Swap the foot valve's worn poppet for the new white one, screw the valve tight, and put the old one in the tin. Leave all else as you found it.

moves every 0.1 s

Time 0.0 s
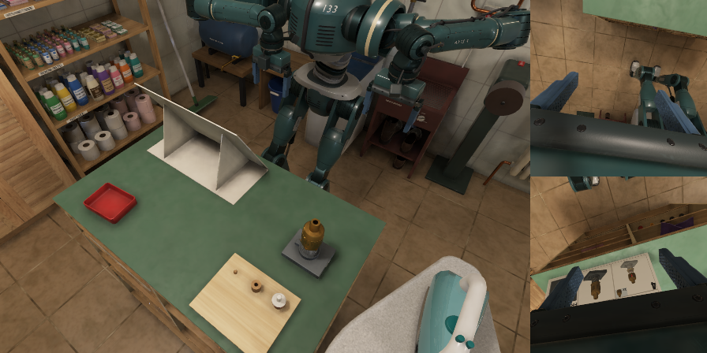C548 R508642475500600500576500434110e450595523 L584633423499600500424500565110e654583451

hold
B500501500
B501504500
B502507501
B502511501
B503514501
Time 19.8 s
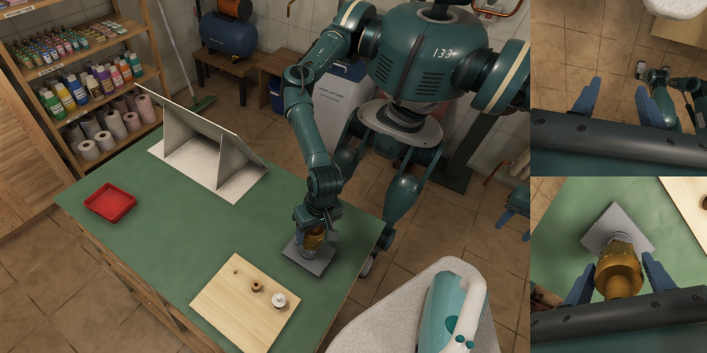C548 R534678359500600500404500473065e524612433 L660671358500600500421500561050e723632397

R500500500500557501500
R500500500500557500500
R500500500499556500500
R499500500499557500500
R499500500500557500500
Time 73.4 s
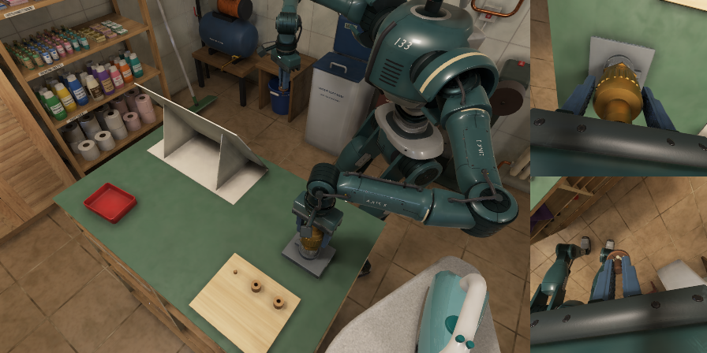C548 R520654498500600500449500586011e534595572 L533677359500600499415500553065e605620339

L500500500500443501500e502497499
L500500500500443500500
L500500500500443500500
L500500500500443500500
L500500500499445500500
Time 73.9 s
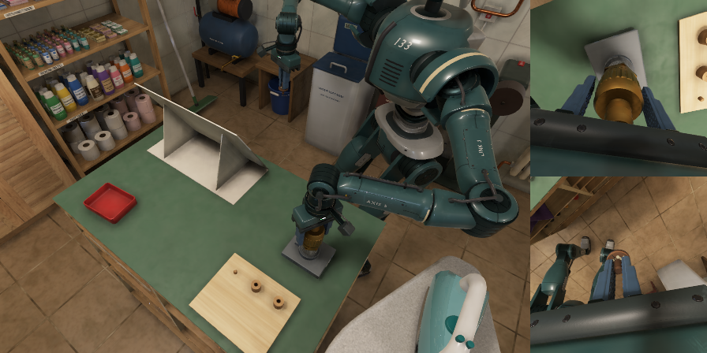C548 R520654498500600500449500586011e534595572 L533677359500600500414500449065e605620339

L500500500499453500500
L500500500500464501480
L500500500500480501500
L500500500500494500500
hold
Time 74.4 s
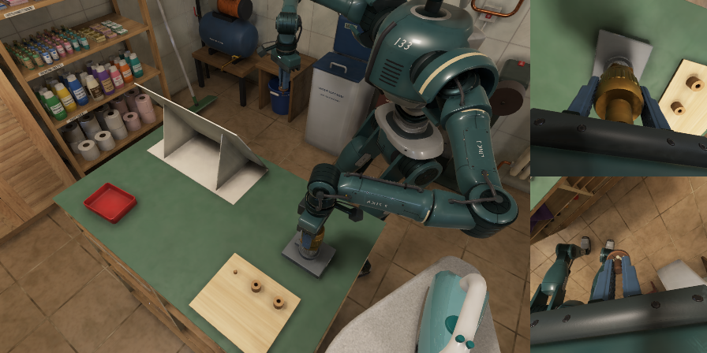C548 R520654498500600500449500586011e534595572 L533677359500600500444500417055e606621339

hold
hold
L500500500500515500500
L500500500500531500500
L500500500500543500500
L500500500500552499500
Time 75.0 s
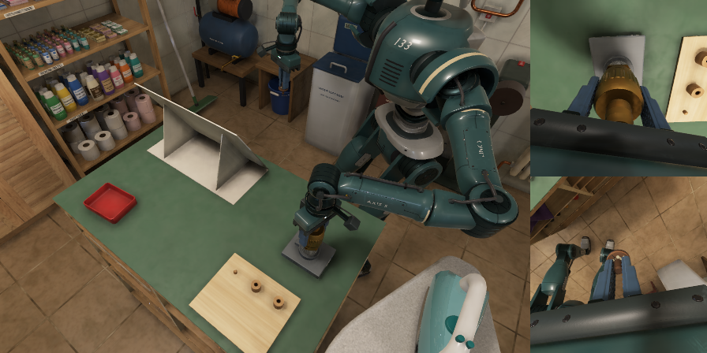C548 R520654498500600500449500586011e534595572 L533677359499600500415499447055e606621339

L500500500500556499500e500496499
L500500500501557499500
L500500500501557499500
L500500500500557499500
L500500500500557499500
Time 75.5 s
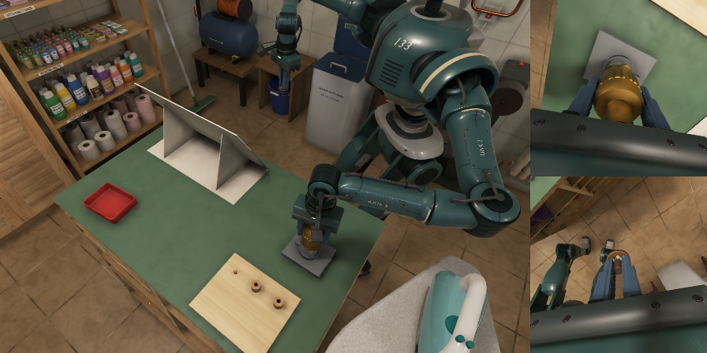C548 R520654498500600500449500586011e534595572 L533678359499600500414499550055e606620339

L500500500500557499500
L500500500500557499500
L500500500500557499500e497497500
L500500500500557499500
L500500500500557500500
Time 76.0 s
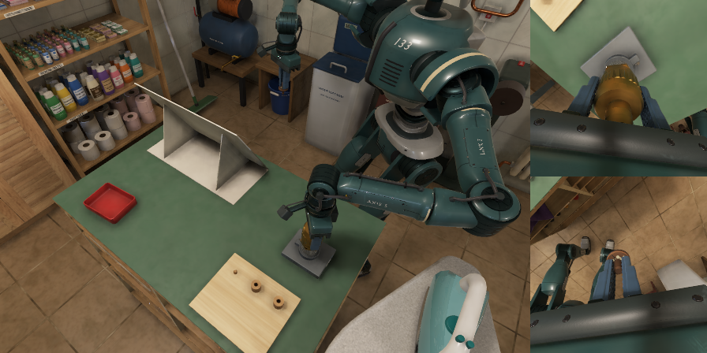C548 R520654498500600500449500586011e534595572 L533678359500600500505500600055e605619339

L500500500500557500500
L500500500500557500500
L500500500500557500500
L500500500500557499500
L500500500500557499500
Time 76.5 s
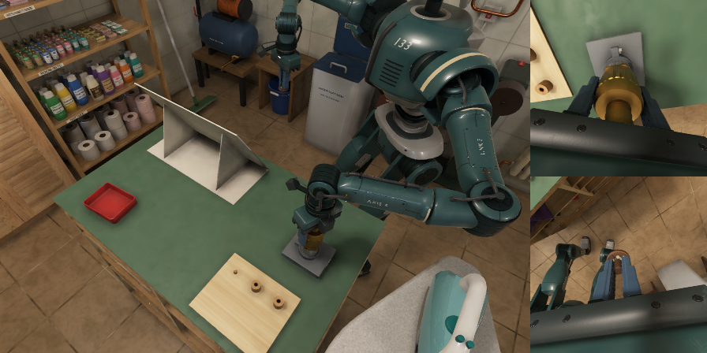C548 R520654498500600500449500586011e534595572 L533678359500600499591501541055e605619339

L500500501501557499500e500495499
L500500501501557499500
L500500500500557499500
L500500500500557499500
L500500500500557499500
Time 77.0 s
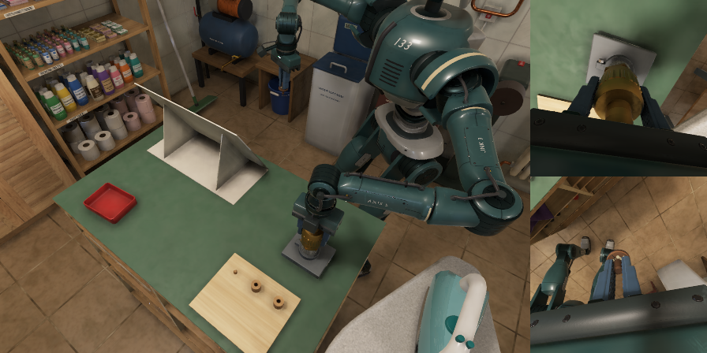C548 R520654498500600500449500586011e534595572 L533678359499600500578501437055e605618338

L500500500500557499500
L500500500500556499500
L500500500500547499500
L500500500500536500500
L500500500500521500500
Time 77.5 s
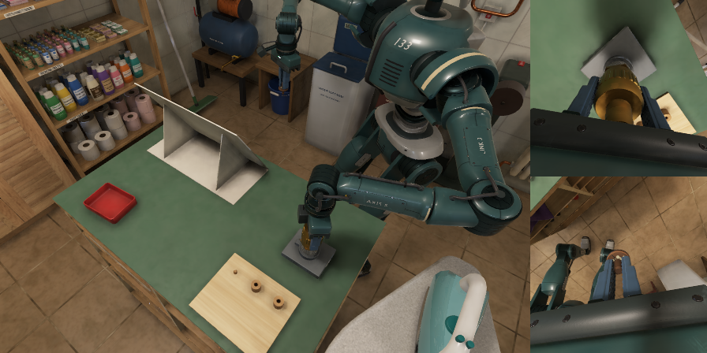C548 R520654498500600500449500586011e534595572 L533678359500600500496500400055e605618339

hold
hold
hold
L500500500500485500515
L500500500500469500510
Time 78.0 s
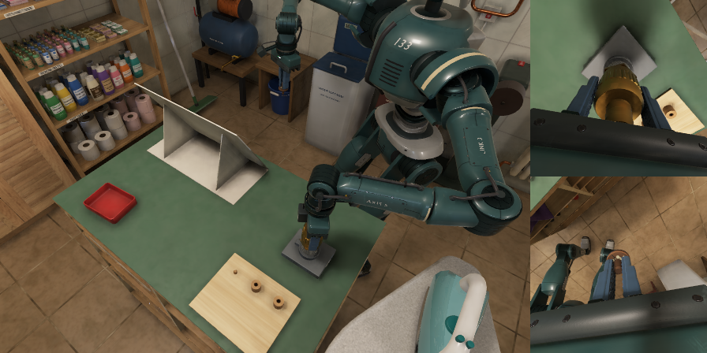C548 R520654498500600500449500586011e534595572 L533678359500600500493500400057e605618339

L500500500499456500500e499499500
L500500500499448500500
L500500500500444500500
L500500500500443500500
L500500500499443500500
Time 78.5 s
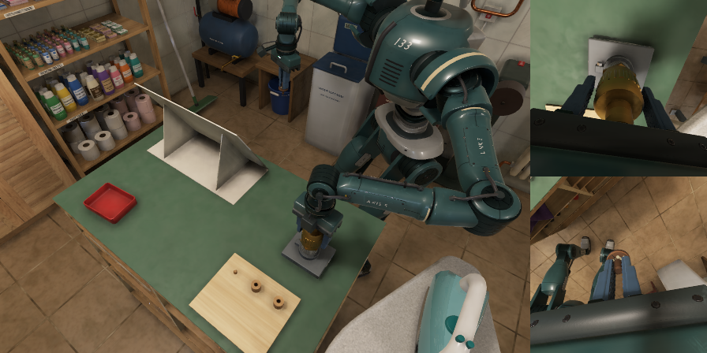C548 R520654498500600500449500586011e534595572 L533678359500600500582500443065e605618339

L500500501499443500500
L500500501500443501500e499498500
L500500500500443501500
L500500499500443500500
L500500500500443500500
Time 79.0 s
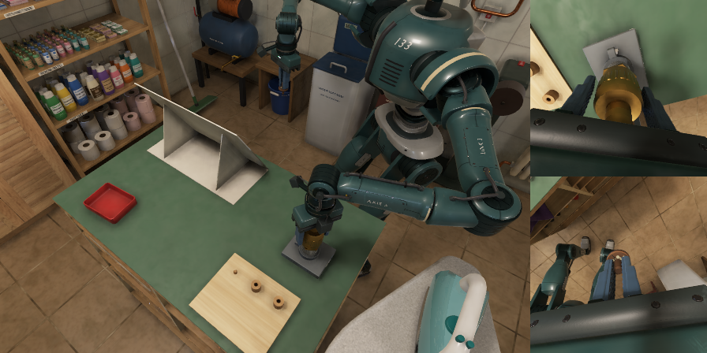C548 R520654498500600500449500586011e534595572 L533678359500600500588500547065e605618339

L500500500499443500500
L500500500499443500500
L500500500500443500500
L500500500500443500500e499499500
L500500500500443500500
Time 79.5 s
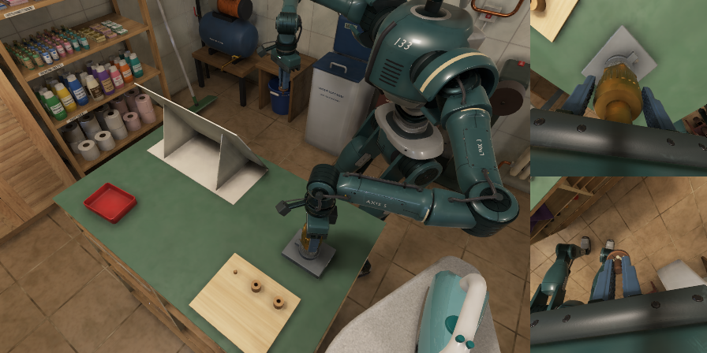C548 R520654498500600500449500586011e534595572 L533678359500600500498500600065e605619339

L500500500500443501500
L501500500500443500500
L500499500499443500500
L500500500499443500500
L500500500500443501500e500499500
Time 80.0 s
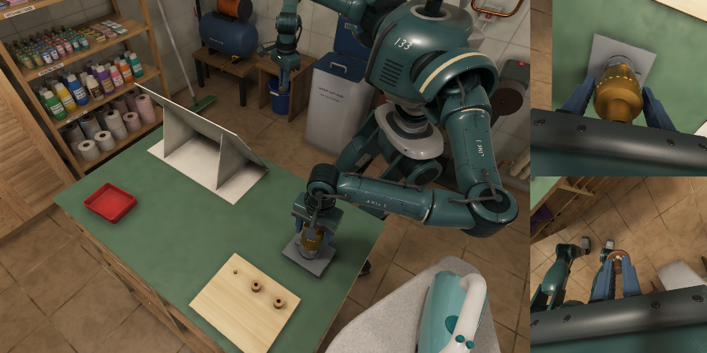C548 R520654498500600500449500586011e534595572 L533678359500600499410500544065e605620339

L500500500500443501500
L500500500500443500500
L500500500500443500500
L500500500499445500500
L500500501499453500500
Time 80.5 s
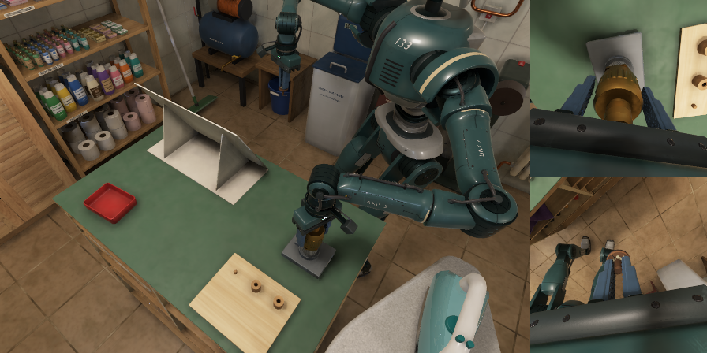C548 R520654498500600500449500586011e534595572 L533678359500600500419500441065e605621339

L500500501500464500480e501497499
L500500500500480501500
hold
hold
L500500500500500500500
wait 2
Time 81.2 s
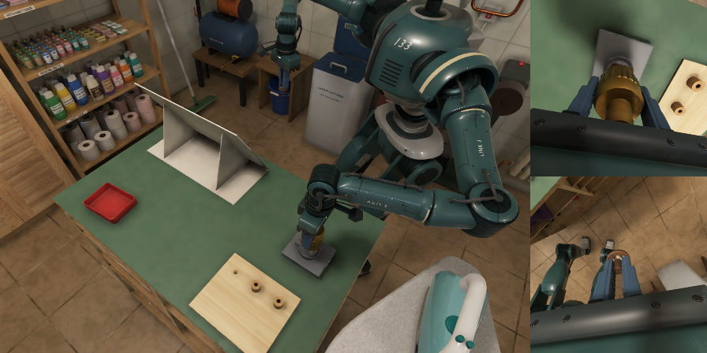C548 R520654498500600500449500586011e534595572 L533678359500600500444500417056e605620339

L500500500500515500500
L500500500500531500500
L500500500500544499500
L500500500500552499500
L500500500501556499500
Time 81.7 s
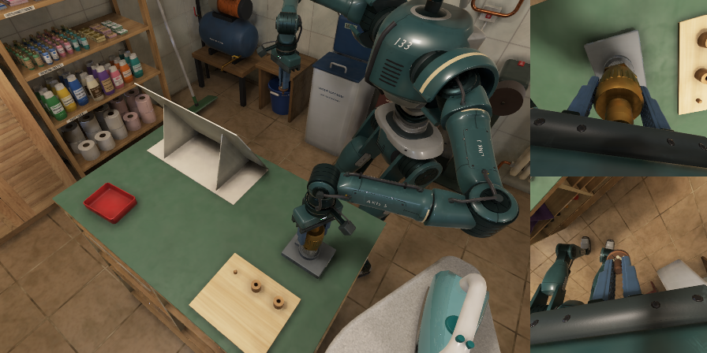C548 R520654498500600500449500586011e534595572 L533678359500600499406499466056e605620339

L500500500501557499500
L500500500501557499500
L500500500500557499500
L500500500500557499500
L500500500500557499500e497497500
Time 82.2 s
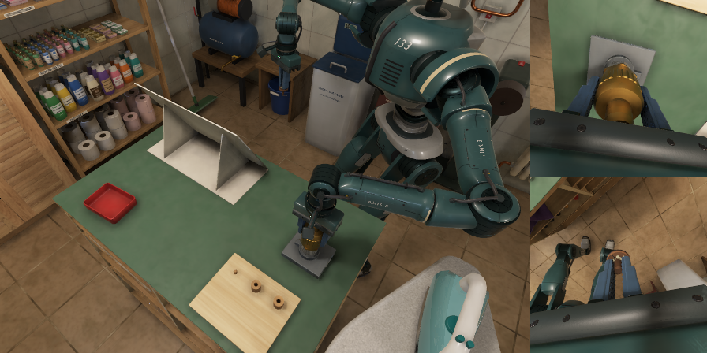C548 R520654498500600500449500586011e534595572 L533678359499600500427499568056e606620339

L500500500500557499500
L500500500500557499500
L499500500500557499500
L499500500500557499500
L499500500500557499500
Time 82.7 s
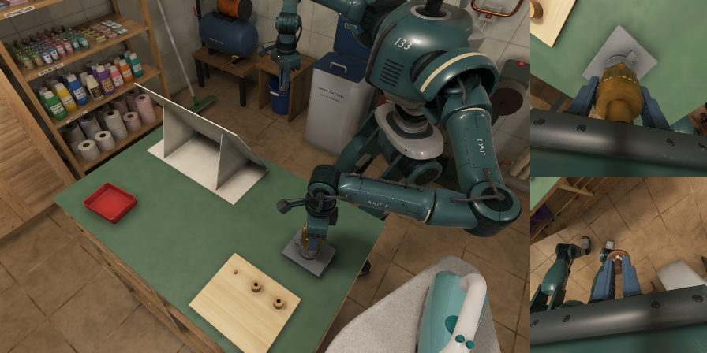C548 R520654498500600500449500586011e534595572 L533678359500600500527500596056e605619339

L499500500500557500500
L499500501500557500500e500495499
L499500501500557500500
L500500501500557500500
L500500501501557499500
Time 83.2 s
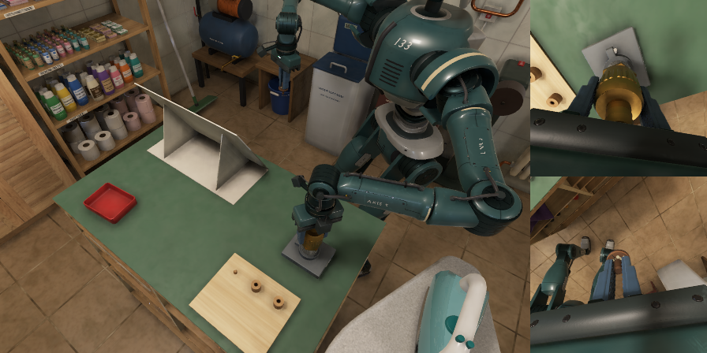C548 R520654498500600500449500586011e534595572 L533678359499600499598501520056e605618339

L500500501501557499500
L500500501500557499500
L500500501500557499500
L500500501500557499500
L500500501500558499500
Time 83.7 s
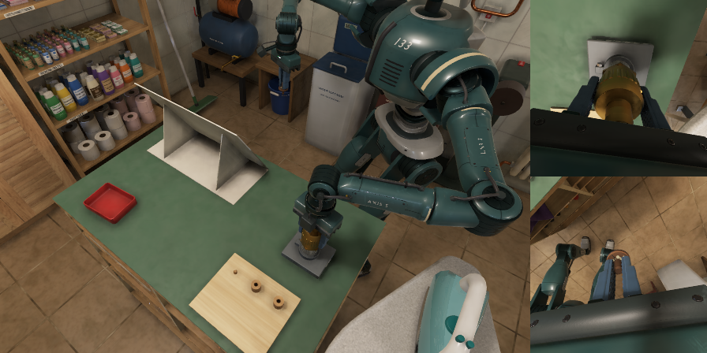C548 R520654498500600500449500586011e534595572 L533678359499600500563501422056e606618339

L500500501500556499500
L501500501500547499500
L501500500500536499500
L501500500500520499500e498497500
L500500500500507499500
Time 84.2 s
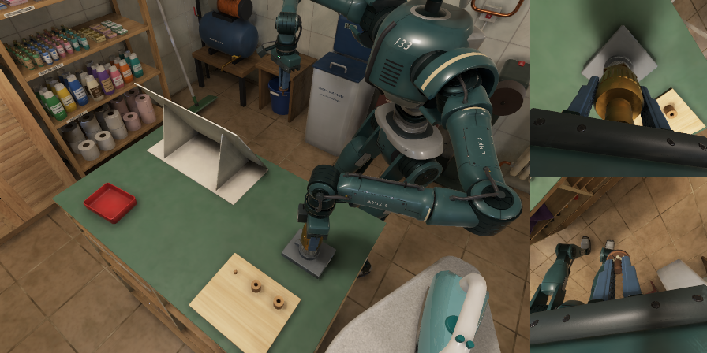C548 R520654498500600500449500586011e534595572 L533678359500600500491500400056e605617339

hold
hold
L500500500499485500514
L500500500499469500509
L501500500500457500500
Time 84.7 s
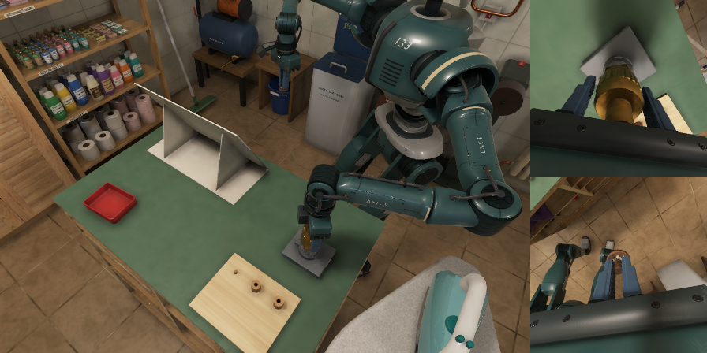C548 R520654498500600500449500586011e534595572 L533678359500600500512500401065e605618339

L500500500500449500500
L500500500499445500500
L500500500499444500500
L500500500500444501500e499499500
L500500500500444501500
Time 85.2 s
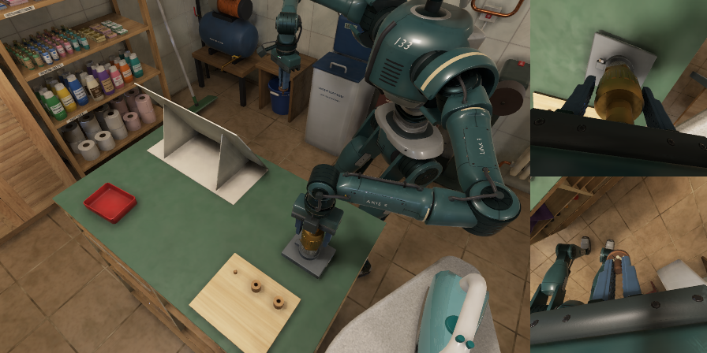C548 R520655498500600500449500586011e534595572 L533678359500600500592500460065e605618339

L500499500500444500500
L500500500500446500500
L500501500500454500500
L500500500500464500480
L500500500500480500500
